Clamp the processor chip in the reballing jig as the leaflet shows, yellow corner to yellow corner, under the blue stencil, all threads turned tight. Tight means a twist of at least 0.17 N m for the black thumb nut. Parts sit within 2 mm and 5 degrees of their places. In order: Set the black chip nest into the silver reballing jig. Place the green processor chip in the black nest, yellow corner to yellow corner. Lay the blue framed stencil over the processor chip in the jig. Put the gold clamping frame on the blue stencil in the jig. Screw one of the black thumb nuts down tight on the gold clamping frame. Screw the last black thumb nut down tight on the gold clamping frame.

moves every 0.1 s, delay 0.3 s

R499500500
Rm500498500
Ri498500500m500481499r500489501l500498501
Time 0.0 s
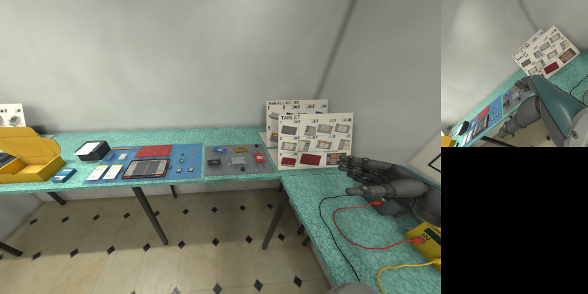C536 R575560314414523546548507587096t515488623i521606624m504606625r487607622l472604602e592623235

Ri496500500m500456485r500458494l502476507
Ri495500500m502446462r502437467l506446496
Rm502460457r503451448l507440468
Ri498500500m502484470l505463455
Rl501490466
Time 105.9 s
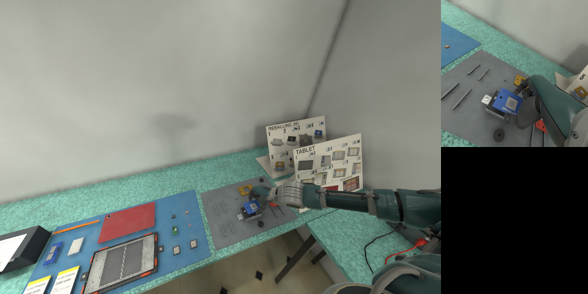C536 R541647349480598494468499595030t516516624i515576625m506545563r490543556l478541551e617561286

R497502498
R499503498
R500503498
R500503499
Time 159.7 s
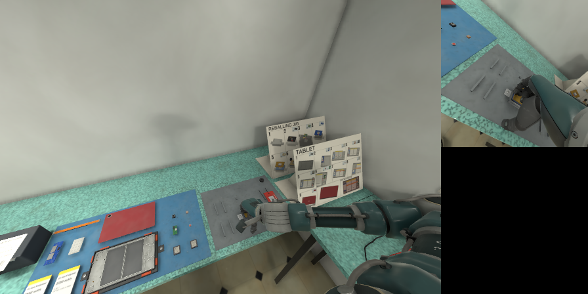C536 R531648335500600499468500595046t515503624i517584626m506543574r490540566l479539559e614571290

R515500502
R511499495i497498500
R506499490i498495501
R502499488i500494501
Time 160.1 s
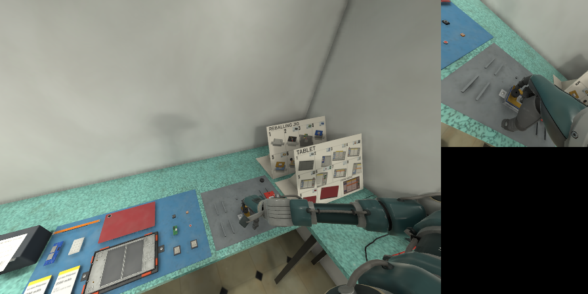C536 R534648338500600500468500595052t515503624i515598624m506544574r490540566l479539559e615569289

R499500488i501492501
R495499488i503490502
R490499489i504490502
R486500492i504491502
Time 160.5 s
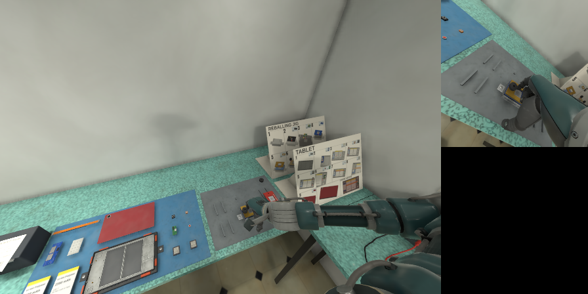C536 R537648335500600500469500595053t515503624i511598623m506543574r490540566l479539559e616565287

R482500495i504494501
R483501501i504499501
R490500508i502503500
R496500510500500500500i501506500
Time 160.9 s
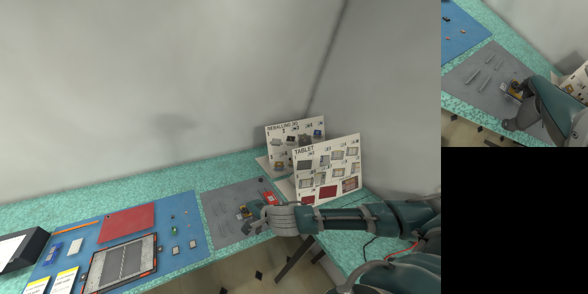C536 R534647332500600500470500595046t515503624i514585626m506543574r490540566l479539559e615566288

R501500510i500507499
R505500510i499508499
R509500509i499509499
R513500506i496509499
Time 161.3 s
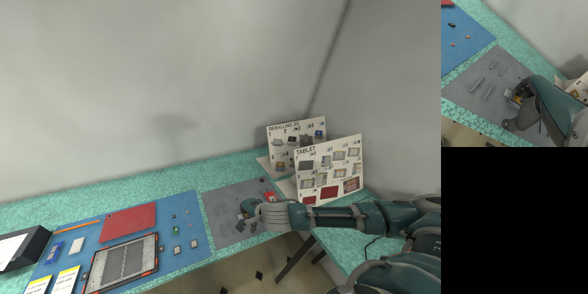C536 R531648335500600500468500595045t515503624i518583626m506543574r490540566l479539559e614571290

R514500501i495504499
R516500496i495499500
R516500492i497495501
R510499493i499495501
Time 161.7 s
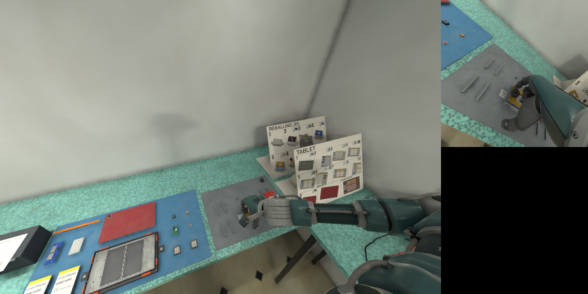C536 R534648338500600500468500595052t515503624i517597625m506544574r490540566l479539559e615569289

Ri501496500
hold
hold
hold
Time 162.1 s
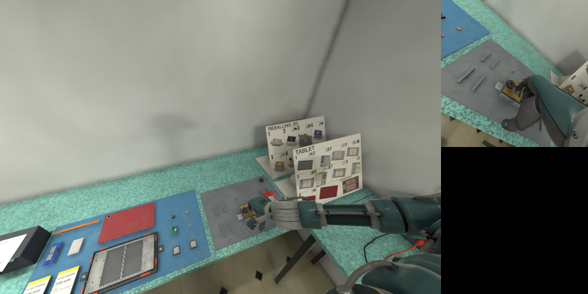C536 R539648336500600500469500595050t515503624i513592625m506543574r490540566l479539559e616563287

hold
R499497500501494500500t500505500i501492501
R498495501501488500500t500511500i501487501
R497494501501481501500t500512500i500487500
R495495501500475501500t500511500i500489500
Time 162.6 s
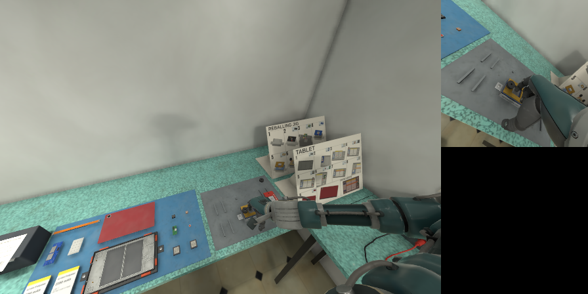C536 R539648336500600500469500595049t515503624i515590625m506543574r490540566l479539559e617563287

R496495502500473500500t500509500i500495500
R495496503500473501500t500504500i500498500
R496497503501474501500i500494499m500500499
R496498503501474501500i500497500m499500500
